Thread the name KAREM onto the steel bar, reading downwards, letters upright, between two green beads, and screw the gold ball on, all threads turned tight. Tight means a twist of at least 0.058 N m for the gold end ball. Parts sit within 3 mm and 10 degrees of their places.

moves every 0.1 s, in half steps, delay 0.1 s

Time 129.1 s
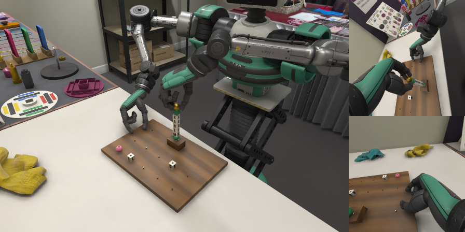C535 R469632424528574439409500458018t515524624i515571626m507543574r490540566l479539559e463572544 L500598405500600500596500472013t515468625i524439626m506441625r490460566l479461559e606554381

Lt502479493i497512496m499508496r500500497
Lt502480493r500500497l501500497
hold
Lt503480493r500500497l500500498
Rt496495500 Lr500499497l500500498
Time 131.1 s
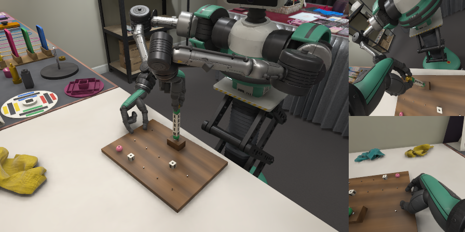C535 R469632425528574439409500458019t515524624i515571626m507543574r490540566l479539559e463572544 L500598406500600500479500402009t517465624i525440626m505442624r490457556l478458551e571564391

hold
hold
Rt496497501 L500498500500496500500t498483494i497511496m499507497
L500498500500494500500t500496499i499502499m500502499
Lt500501500i500499500m500499500
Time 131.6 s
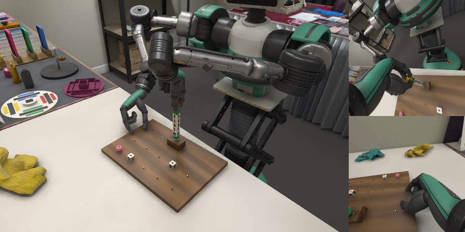C535 R469632425528574439409500458018t515524625i515571626m507543574r490540566l479539559e463572544 L500598406500600500481500402010t516466624i526440626m506441625r490457556l478458551e572564390

L501498498500492500500t500501500i500498500m501499500
L501498498500464500500t500502500i500498500m500498500e533496479
Rt496496500 L501500498500434500500t500502500i500498500m500498500
L501500498500416500500t500506500i499494500m500493500r500501502l500501501e582492461
L501500498502410501500t499506500r500503503l501503503
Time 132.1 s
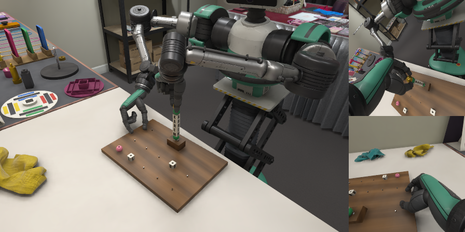C535 R469632425528574439409500458018t515524625i515571626m507543574r490540566l479539559e463572544 L500598405500600500514499401018t517469625i526436626m506437625r490457556l478458551e579564386

L500498500502410501500i498497500m500496500r500502506l500501504
Rt496497500 L502500501502420501500r500501504l501501503e573484481
L500500500501450503500i499500499
Rt496497499 L500500500t499500500r500500502l500499503
Lr500500502l500500503
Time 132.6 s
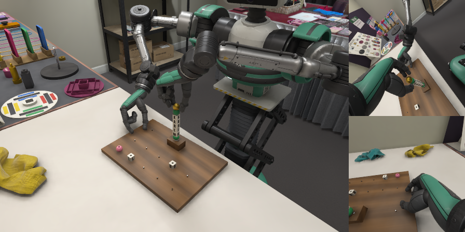C535 R469632425528574439409500458018t515524625i515571626m507543574r490540566l479539559e463571544 L500598405500600500570500429028t516475625i524432625m507432625r490460562l479461555e597561380

Lr500500502l500500503
Lr500500502
Lr500500502
R499504502 L500500500500498500500r500500502l501500501
R499508502 L500500500500496500500
R499510502t496497501 L500500500498496499500t500494500i500504500m500505500
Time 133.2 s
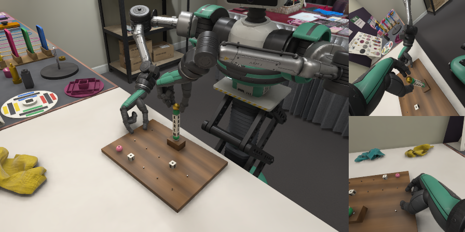C535 R469633425528574439409500458019t515523624i515571626m507543574r490540566l479539559e463572544 L500598405500600500571500429028t515475625i524432625m507432625r490460566l478461559e598561380

Ri500499500
R500510500 L498500499500498500500t500494500i500504500m500505500
Rt495497501 Lt500495500i500504500m500505500
Ri500499499 Lt500495500i500504500m500505500
Lt500500499i500504501m499500500
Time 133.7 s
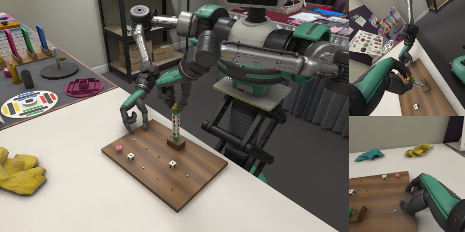C535 R469633425528574439409500458018t516523624i515570626m507543574r490540566l479539559e463572544 L500598405500600500572500431016t515469625i524436625m507438625r490460566l479461560e598560380

Rt494498500 Lt500493498i499501500m500503499
Lt502482494i499506498m500507497r500500497l500500498
Lt503475491i498510496m500511495
Lt502481493i499509496m499510495r500500497l501500497
Lt502481494r500500497
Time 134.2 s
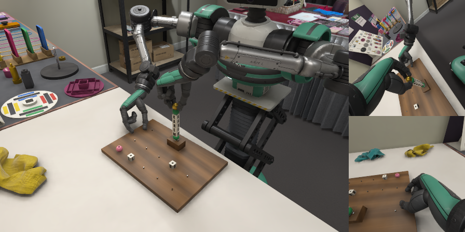C535 R469633425528574439409500458018t516524625i515569625m507543574r490540566l479539559e463572544 L500598405500600500572500431012t515466624i524438626m507439626r490460564l479461558e598561380

Li498509497m499510496r500500497l501500498
Rt493498500 Lr500500497l500500498
hold
Lr500499497l500500498
hold
Lr500499498l500499498
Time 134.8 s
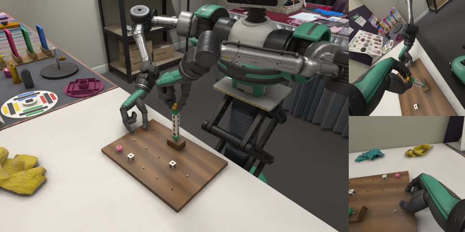C535 R469633425528574439409500458018t516524625i515569625m507543574r490540566l479539559e463572544 L500598405500600500572500431012t515466624i524438625m506439625r490460559l479460554e598561380

hold
Rt493498499 Lr500499498l500499498
hold
Rt492498499
Li498510497r499498499l500499500
Rt492498500 L498500499500506500500
L496500498500534500500
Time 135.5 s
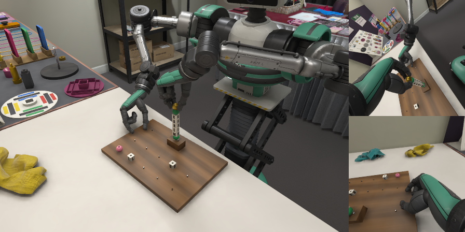C535 R469633425528574439409500458018t515524624i515569625m507543574r490540566l479539559e463572544 L500598405500600500572500431012t515466624i524438625m506439625r490457556l478459551e598561380

L496502498501566498500
L496502498501584498500e423514521
L497500501500590500500t500480492i499512496m500510495
L499500502498588499500t497477490i498513495m500510495
L500500500498580499500t494475489i498515494m500510495
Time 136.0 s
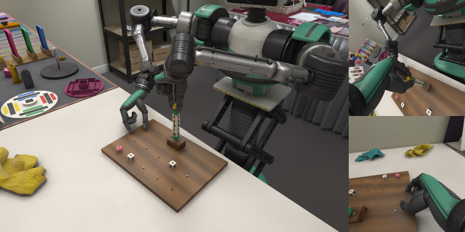C535 R469633425528574439409500458018t515523624i515569625m507543574r490540566l479539559e463572544 L500598405499600500515500401009t522464624i524437625m505443624r490457556l478458551e583564384

L500498500501550498500t491476489m500508496e452494530
Rt492499501 L500500500501518498500t491476490
L500500500498504499500t492479492i498513496m500508497
Lt494478490i497513495m500510495
Lt496476489i497513495m500512494
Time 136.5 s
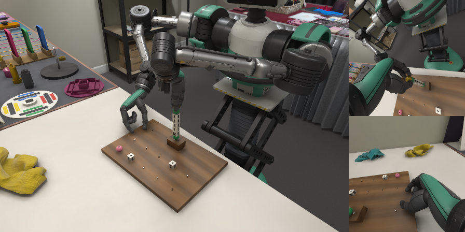C535 R469632425528574439409500458017t515524625i515569625m507543574r490540566l479539559e463572544 L500598406500600500485500401010t517465624i525439625m505440625r490457556l478458551e573564390

R500512500t492498499 Lt497476490
L499500497
Lt498479492i498510496m501511495
L499500497500496500500t499491497i499504499m501505498
L498500499500494500500t500500499i500499500m499500500
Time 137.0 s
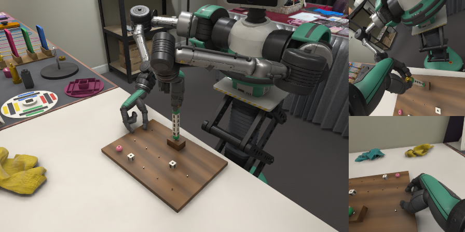C535 R469632425529574439409500458017t515524624i515569625m507543574r490540566l479539559e463572544 L500598405500600500485500401011t515465624i524439625m505440625r490457556l478458551e573564390

Rt492497500 L498500499500494500500t500501500i500499500m499499500
Lt500501500i500498500m500498500
R498506504 L499490497t500501500i500498500m500498500
R496498509 L500478500t500504500i500496500m500496500
R490484518 L504466502499496493500t500509500i500492500m501492500r500501502l500500503
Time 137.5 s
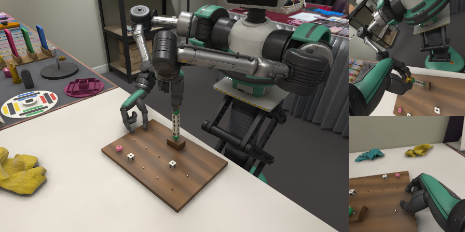C535 R469632425529574439409500458017t515524624i515569625m507543574r490540566l479539559e463572544 L500596405500600500489500401016t515468624i524436625m504437625r490457556l478458551e574564389

R488468528 L509458504498490484500i500494500r500502506l501502505
R486456533t501500500 L517456505500484476500i500498500r500501504l501503504
R484450537t506502500 L526458505499480471500m501499500r500502506l501502504
R486452533t507502500 L530464502500480470500r500501505l500501504
R487458529 L530470500500480470500l500500503
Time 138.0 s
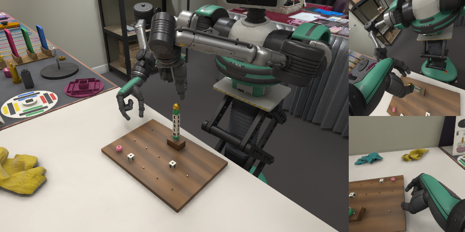C535 R465623433528574439409500458019t512523624i515569625m507543574r490540566l479539559e466570554 L505585406519598500501500400031t515476624i524430625m506430625r490459563l479461557e571559392

R491468522 L527478498501482472500r500500502e504488502
R493478517e505498513 L522482499503484477500e508482501
R496488509e504498511 L515488500502490486500e507484503
hold
hold
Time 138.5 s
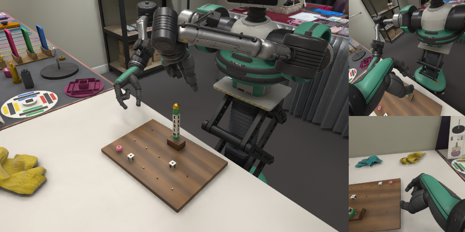C535 R463616437528574439409500458018t515524624i515569625m507543574r490540566l479539559e469570561 L512580406537593505514500401031t515477624i524430625m506430625r490460566l478461559e572555393

hold
hold
hold
hold
L501500503
hold
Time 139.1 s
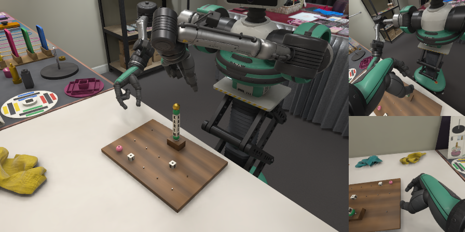C535 R463616437528574439409500458018t515524624i515569625m507543574r490540566l479539559e469570561 L511580406537593505514500401031t515477624i524430625m506430625r490460566l478461559e572555393

L502500501
hold
hold
hold
hold
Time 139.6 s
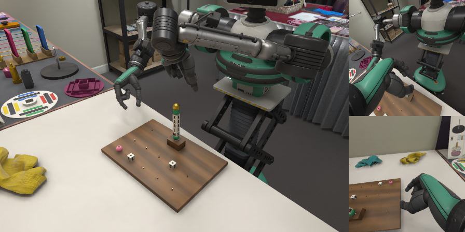C535 R463616437528574439409500458018t515524624i515569625m507543574r490540566l479539559e469570561 L512580406537593505514500401031t515477624i524430625m506430625r490460566l478461559e573555392

hold
hold
hold
hold
hold
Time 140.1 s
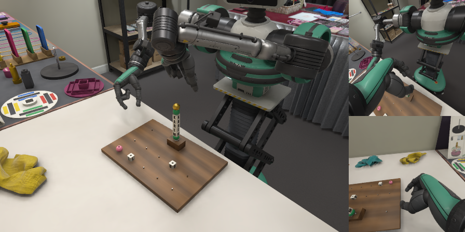C535 R463616437528574439409500458018t515524624i515569625m507543574r490540566l479539559e469570561 L512580406537593505514500401031t515477624i524430625m506430625r490460566l478461559e573555392

done
